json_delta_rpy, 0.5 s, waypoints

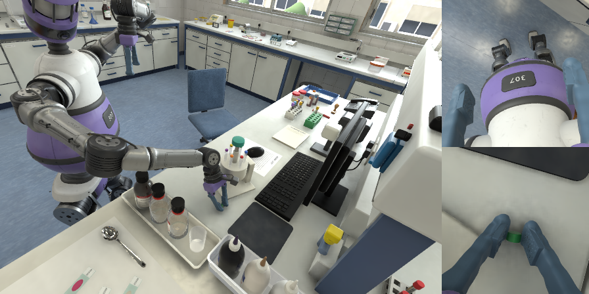R 666 -414 918, 32 -30 -90, -71 -71 -1, 14. L 307 -29 1295, 0 0 -100, 0 -100 0, 100. Camera 531 -937 1609, 15 78 -61, 99 -10 11

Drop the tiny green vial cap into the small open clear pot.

{"right": {"position": {"x": -3.9, "y": 4.3, "z": 48.3}, "rotation": {"roll": 0.1, "pitch": 0.0, "yaw": 0.0}, "grip": 0.07}, "left": {"position": {"x": 0.0, "y": -0.1, "z": 0.0}}}
